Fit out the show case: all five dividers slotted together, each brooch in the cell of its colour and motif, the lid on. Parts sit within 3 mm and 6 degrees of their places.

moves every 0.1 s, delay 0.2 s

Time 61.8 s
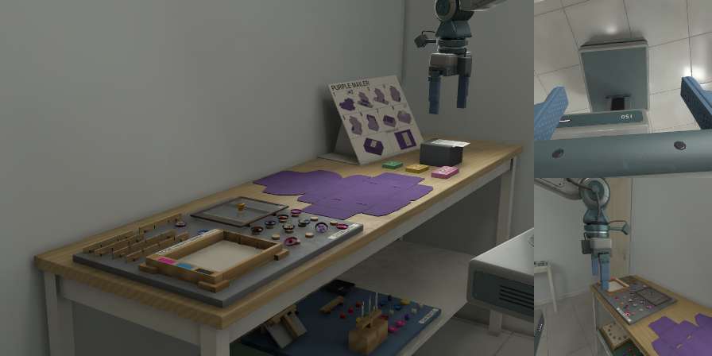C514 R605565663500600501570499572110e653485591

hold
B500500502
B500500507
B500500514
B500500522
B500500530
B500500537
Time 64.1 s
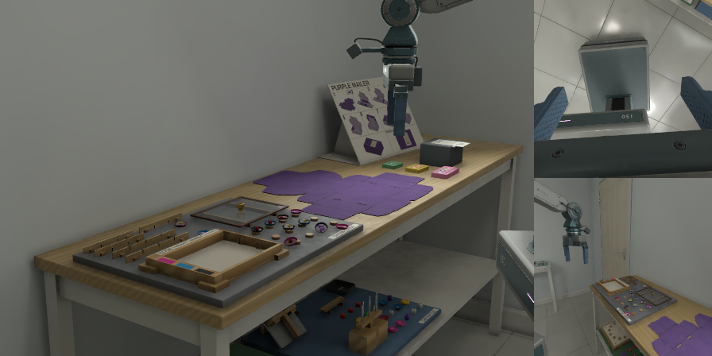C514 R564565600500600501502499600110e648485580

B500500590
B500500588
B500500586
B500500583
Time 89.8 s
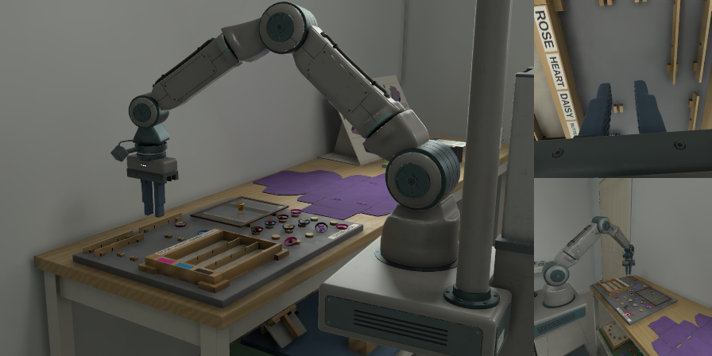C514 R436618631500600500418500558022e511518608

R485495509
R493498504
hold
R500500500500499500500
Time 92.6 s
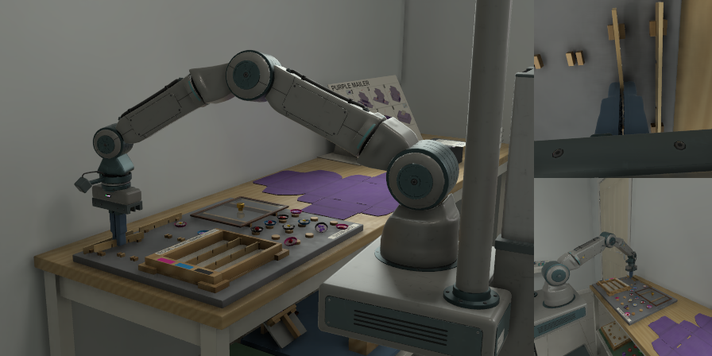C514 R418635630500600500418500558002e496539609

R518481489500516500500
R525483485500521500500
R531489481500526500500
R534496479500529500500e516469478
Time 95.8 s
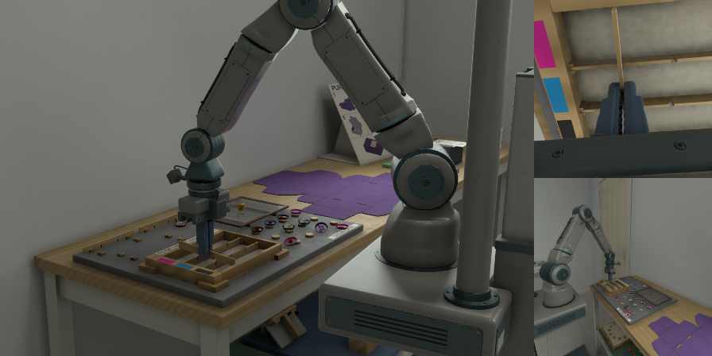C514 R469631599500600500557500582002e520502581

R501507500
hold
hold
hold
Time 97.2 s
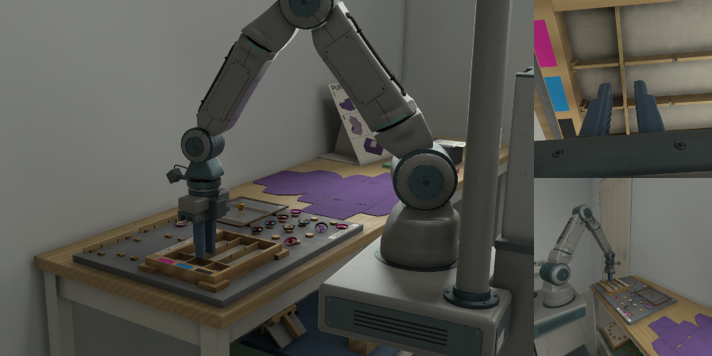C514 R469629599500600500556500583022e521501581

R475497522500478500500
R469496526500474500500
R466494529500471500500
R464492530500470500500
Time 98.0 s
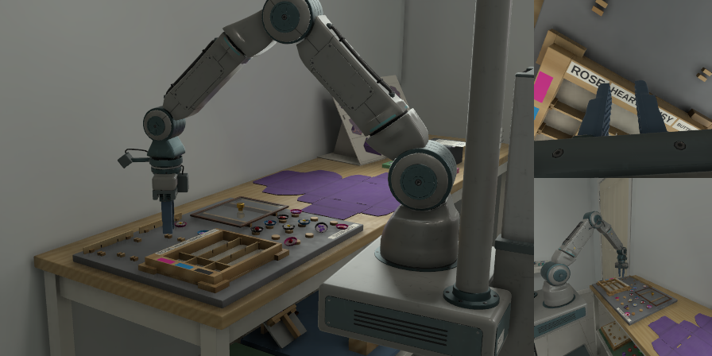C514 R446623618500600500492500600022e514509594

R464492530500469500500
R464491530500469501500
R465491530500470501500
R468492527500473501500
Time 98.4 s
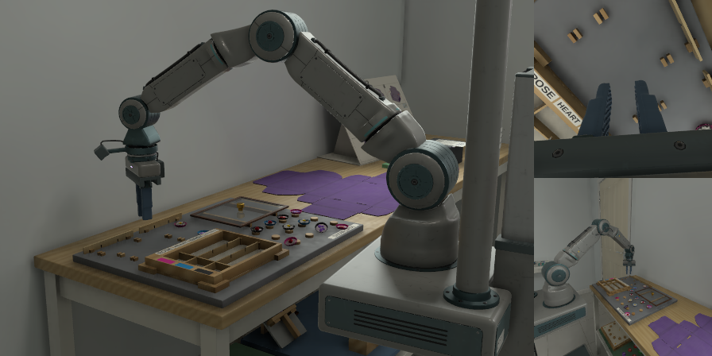C514 R432619631501600500451501587022e507519604

R471493523500476500500
R478495517501482500500
R485497512500488501500
R493498506500494501500
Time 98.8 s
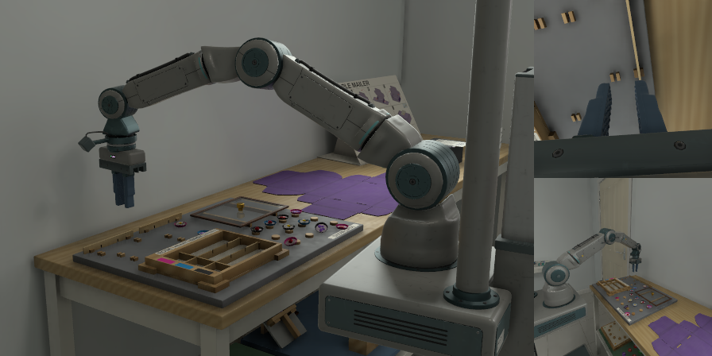C514 R419616641501600499423501563022e500533611

hold
hold
hold
R496509493
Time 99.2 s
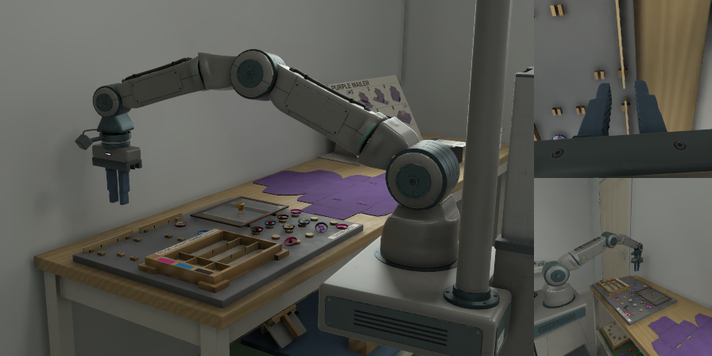C514 R417616643500600500418500557022e498539613

R491520487
R488530483
R489532485
R492532488
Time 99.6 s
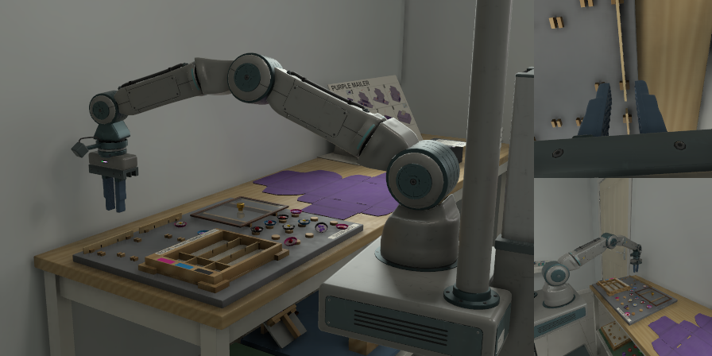C514 R414621640500600500418500557022e496541612

R495529492501501501500
R497522496
R499515498500500500496
R500508500
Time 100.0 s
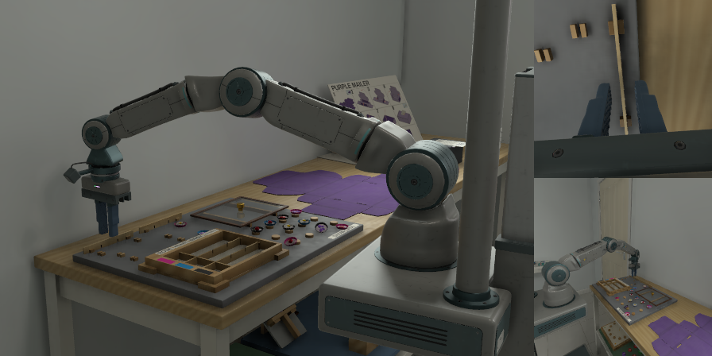C514 R412634636500600500419499558022e492547610

R500503500500500500496
hold
R500499500500500500496
hold
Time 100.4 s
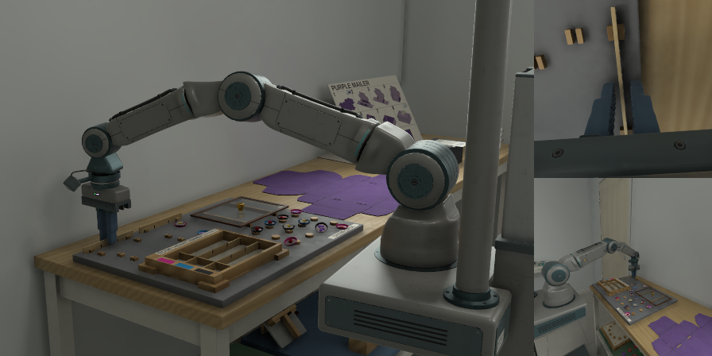C514 R411636635500600500419500558015e492549610

R500500500500500500497
hold
R500500500500500500497
hold
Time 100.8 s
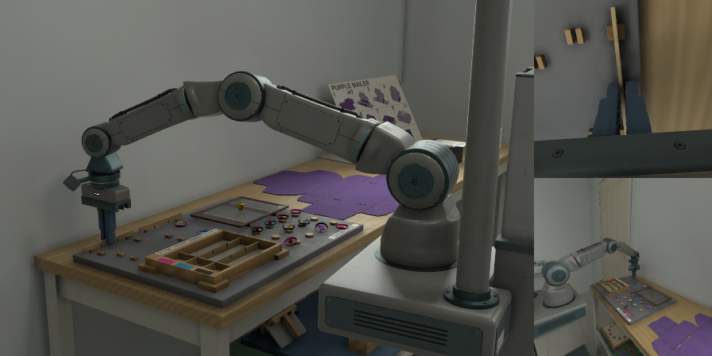C514 R411636635500600500418500558005e492549610

R500498501
R500490501
R501481500
R506477498500504501506
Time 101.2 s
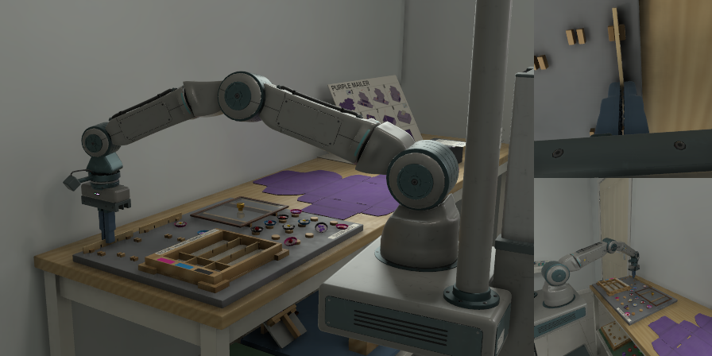C514 R411636635500600500418500558002e492549610

R514479494500509500500
R524481491500516500500
R532483487500522500500
R540489485500527499500
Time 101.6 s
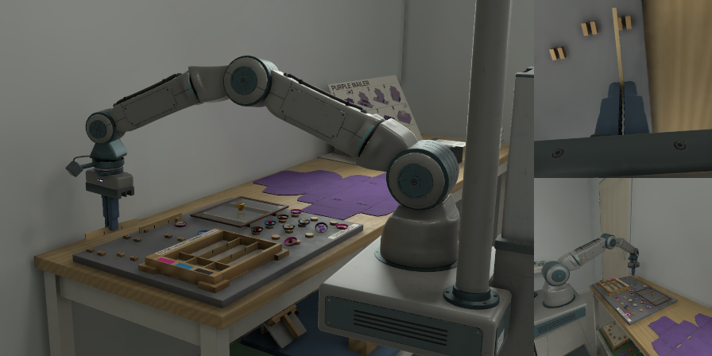C514 R415628634500600500424499564002e494542609

R543495483500529499500
R544500482500530499500e522463480
R545500482499531500500e521466479
R545500482499531500500e521469480
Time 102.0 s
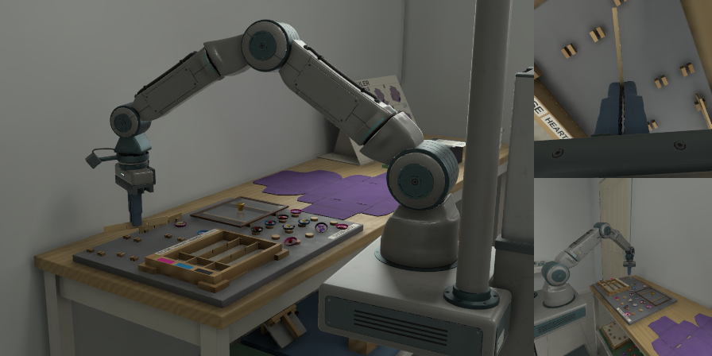C514 R431624628500600501453499588002e504524605

R545500483500531500500
R545500482500530499500
R545500482500530499500
R544500482499530499500
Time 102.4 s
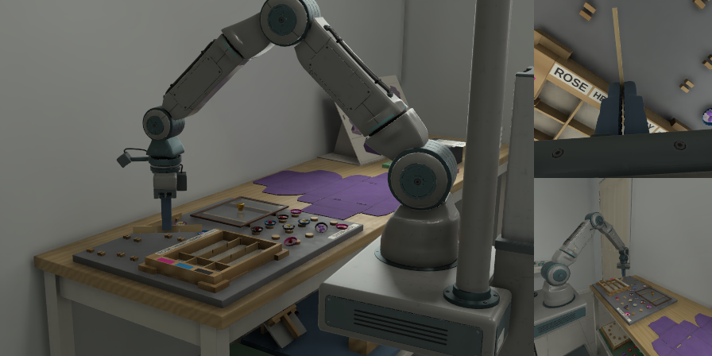C514 R449624620499600500495499600002e513510596

R543500482499530500500
R540500484500528500500
R535500486500524499500
R525500489500517499500
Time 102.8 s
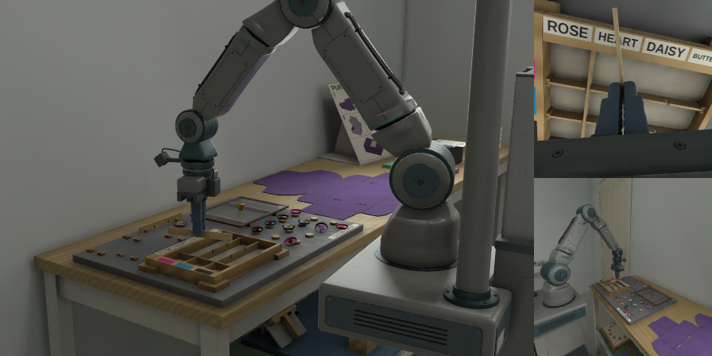C514 R467624613499600500536500593002e522502589

R516500493500512500500
R508500497500506500500
hold
hold
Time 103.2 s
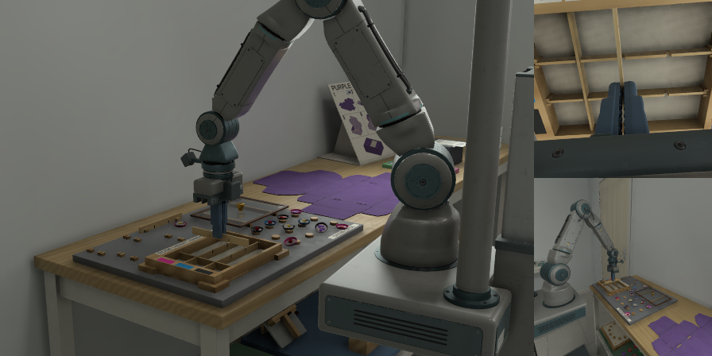C514 R476624609499600500557500582002e528497584

hold
R501507499498500498500
R502513498497500496500
R502514499
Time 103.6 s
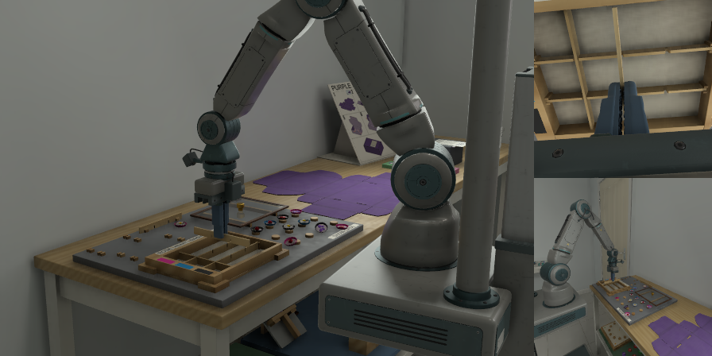C514 R476624609500600500557500582002e528497584

R500509500499500499500
R499505501
R497502503
R497502502502500502500
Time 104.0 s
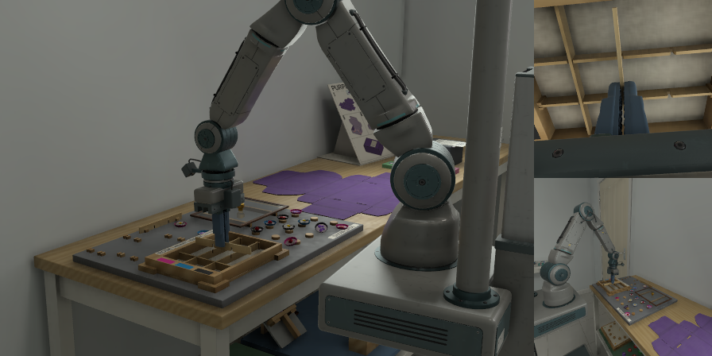C514 R477629609504600497557500582002e524500586

R499504501503500504500
R501507500
R501510500501500501500
R501512500
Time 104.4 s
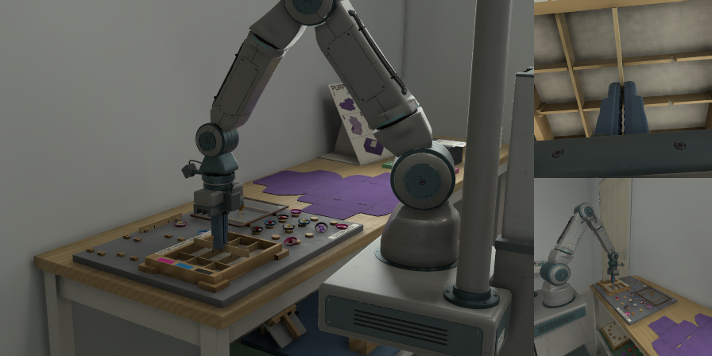C514 R476630609500600500557500582002e523500586

R500511499
R500507500
hold
hold
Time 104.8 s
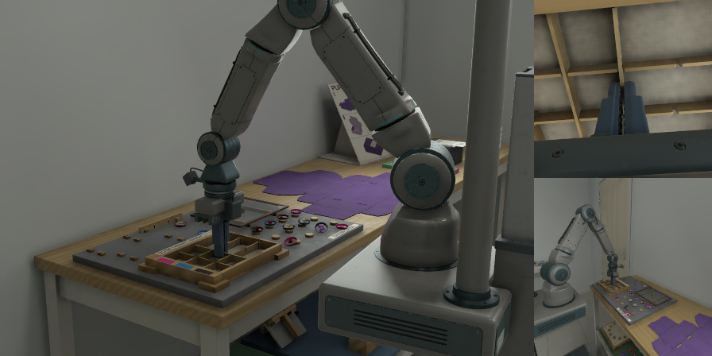C514 R476635609500600500557500582003e521502587

R500501500
R500501500500500500510
hold
hold
hold
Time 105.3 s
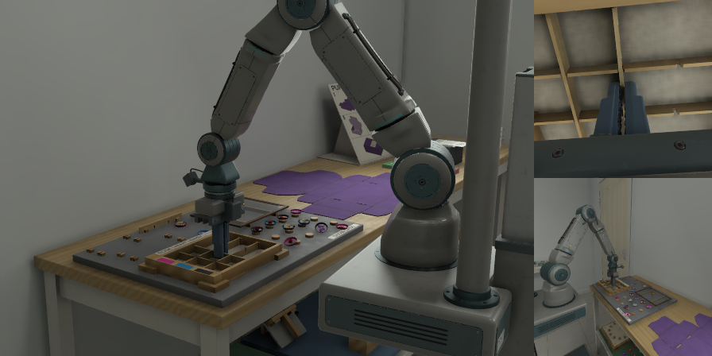C514 R476635609500600500557500582013e521502587

R500493500
R500481500
R499476503500497501510
R496481510500494501500
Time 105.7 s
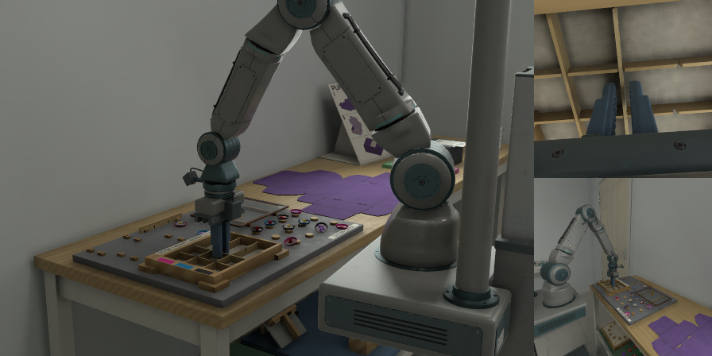C514 R476633609500600500557500582012e521502587

R490490520500488500500
R484496529500481499500
R480497537500475500500
R478495544500472500500
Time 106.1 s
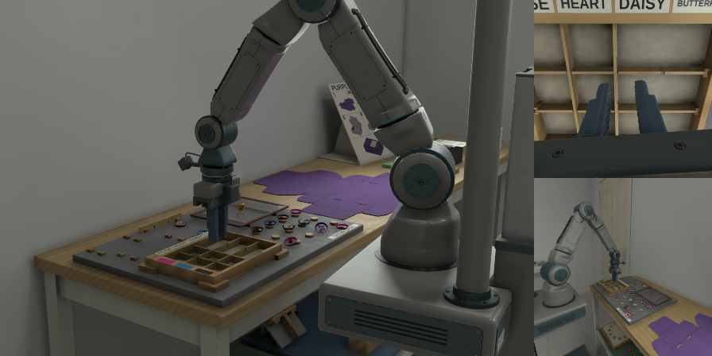C514 R474626615500600500547500588022e525499588

R477492547500470500500
R476491547500469500500
R476491546500469500500
R476491547500469501500
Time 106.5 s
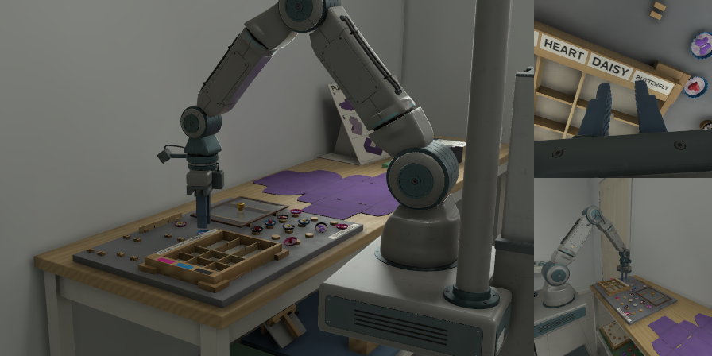C514 R465624632500600500509500600022e522504599

R476492547500470501500
R476492547500470500500
R475492546501469500500
R475491546501469501500
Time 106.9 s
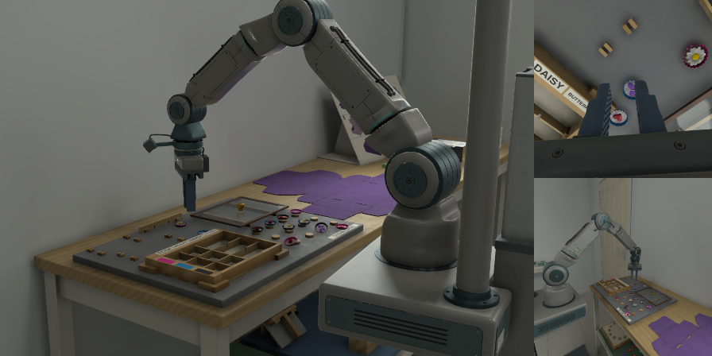C514 R455621651500600499466501594022e519512611

R477491544500471501500
R479492540500474500500
R483495532500479500500
R488496522500485501500
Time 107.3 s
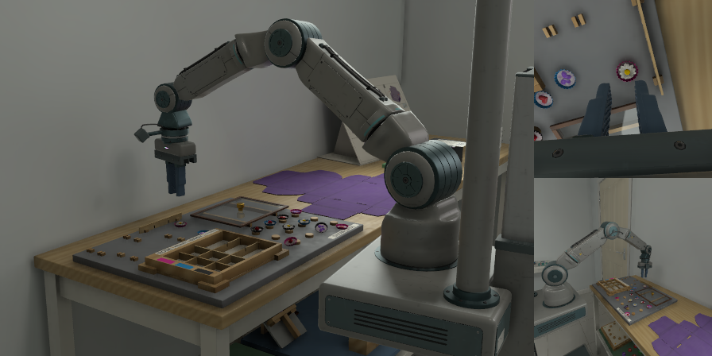C514 R445617670500600499431500572022e515524624

R494497514501491501500
R497498506
R498499501500499500500
R499500499
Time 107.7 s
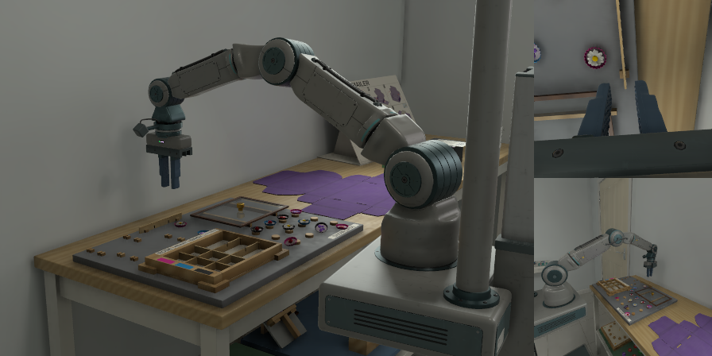C514 R441616678500600500418500557022e512534630

R500500499500500500500
R498506496
R494514491
R491525486
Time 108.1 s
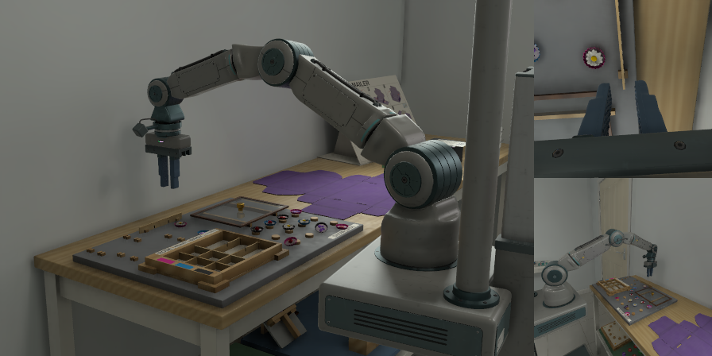C514 R441616678500600500418500557022e512535630

R489531484
R491533485500501500500
R493531489
R496525494
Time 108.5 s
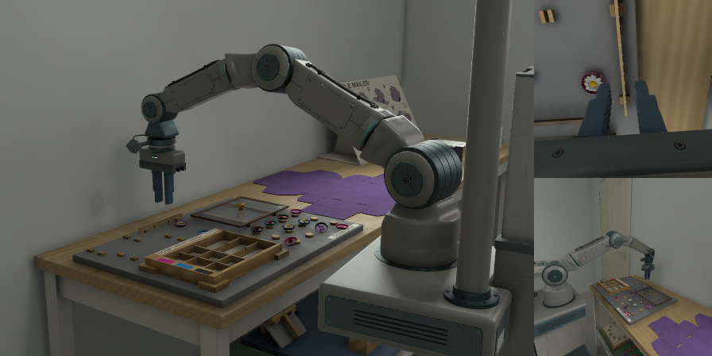C514 R437626673500600500418500557022e509537628

R498519498
R500512500500500500496
R500505500
R500500500501500500496
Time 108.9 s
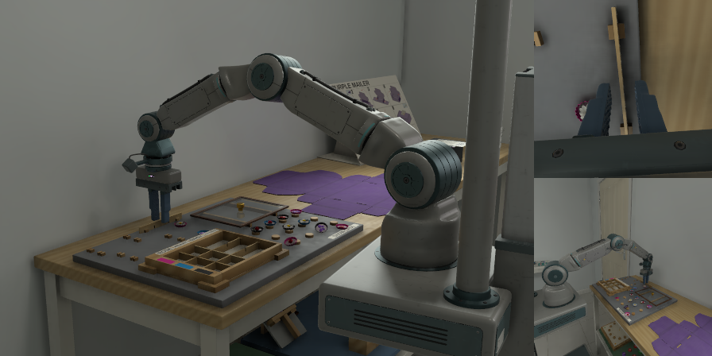C514 R436636670500600500418500558019e506542628

hold
R500500500500500500496
hold
R500500500500500500497
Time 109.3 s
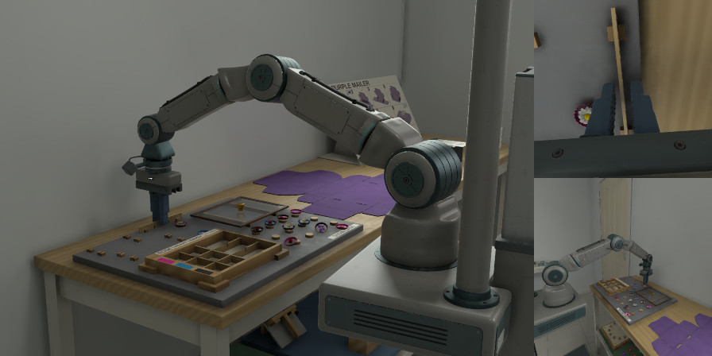C514 R436636670500600501418500558010e506543628

hold
R500499500500500500497
hold
R500494501
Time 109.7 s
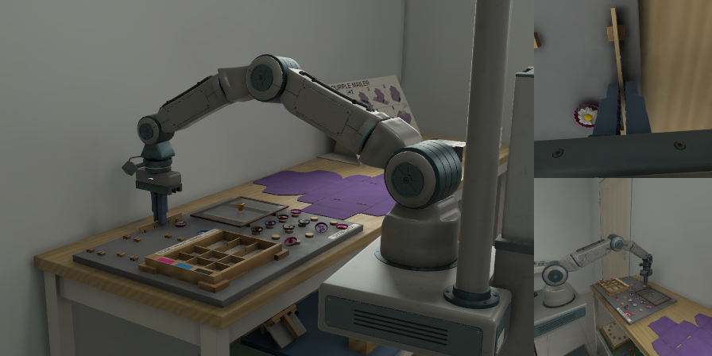C514 R436637670500600500418500558002e506543628

R500486500
R502479497500502501500
R507478493500506501506
R514480486500512500500
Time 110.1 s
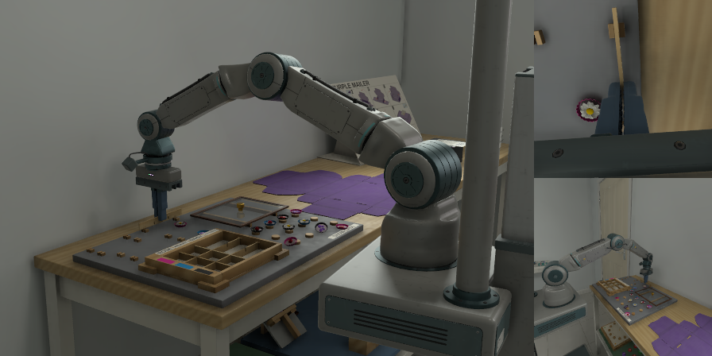C514 R436633670500600500419500558002e506542628

R521482479500519499500
R527486472500525499500
R531493468500528500500
R533498466500530500500
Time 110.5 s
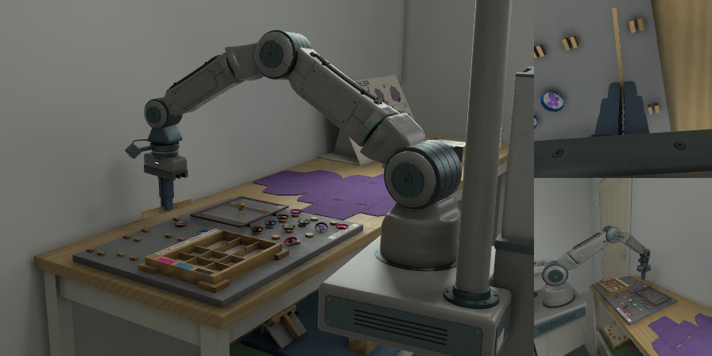C514 R442625664500600501432499573002e510530624

R533500465499531500500
R532500465499531500500
R533500466499530499500
R533500466500530499500e512477470
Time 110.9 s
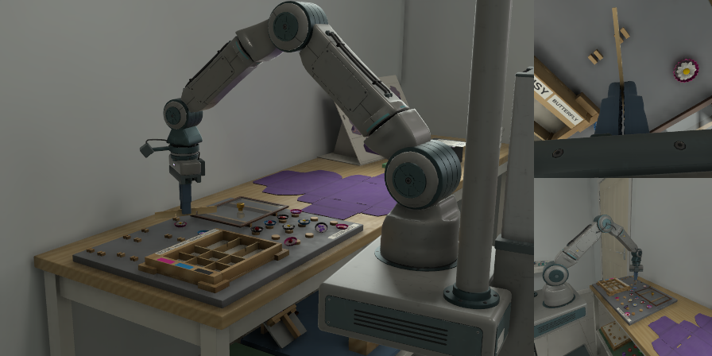C514 R455624650499600500468499595002e517515614

R532500465500531500500e512479470
R532500465500531500500
R533500466499530500500
R531500467499529499500
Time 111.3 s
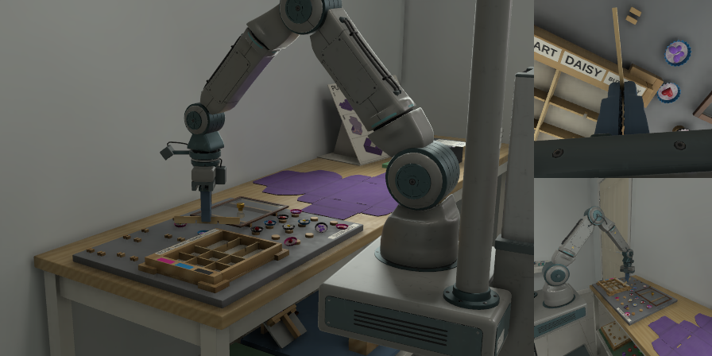C514 R468624636499600501511500599002e522505602

R528500470500526499500
R522500476500521499500
R516500484500515500500
R509500491499509500500
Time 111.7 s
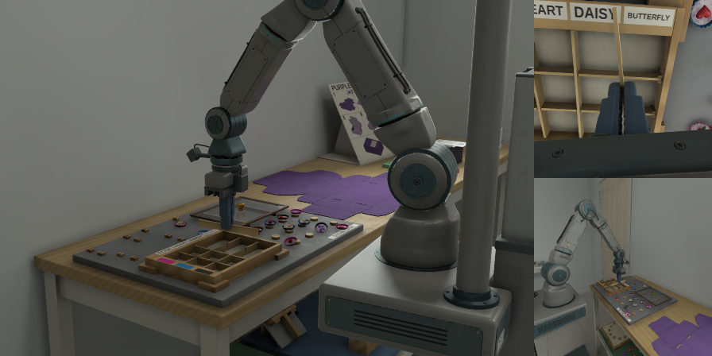C514 R480624623500600500548500588002e529498592

hold
hold
hold
R501506499499500498500
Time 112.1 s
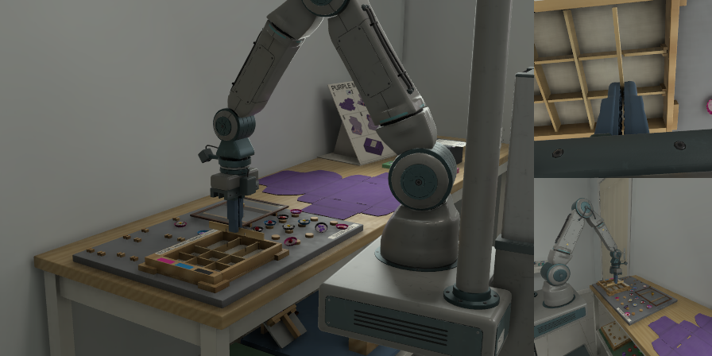C514 R484624619500600500558500582002e531496589

R503512498498500496500
R502514499
R500510500499500498500
R498505501
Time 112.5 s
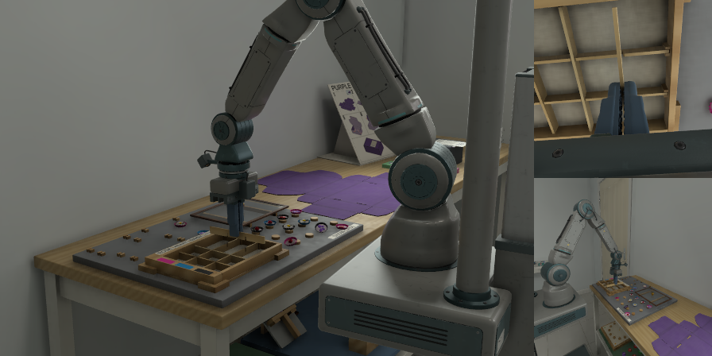C514 R484627619503600498558500582002e529498590

R497503502500500500500
R498502502502500503500
R500504501503500504500
R501507500502500504500
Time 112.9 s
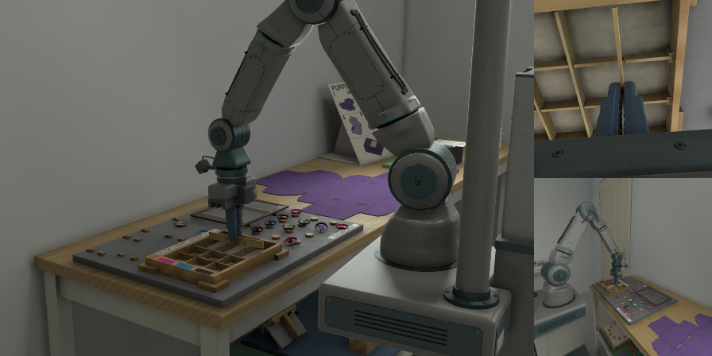C514 R483629619504600498558500582002e526500592

R501510500501500502500
R500511500
R500511499
R500507500
